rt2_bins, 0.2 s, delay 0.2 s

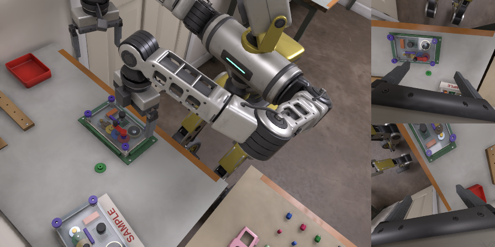R 380 -296 164, 0 0 -100, 99 -12 0, 110. L 438 -36 157, 0 0 -100, 0 100 0, 110. Base. Camera 720 316 737, -51 -36 -78, -74 65 18

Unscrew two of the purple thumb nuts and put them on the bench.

0 138 140 124 128 128 47 188 123 129 125 128 128 143 177 128 128 128
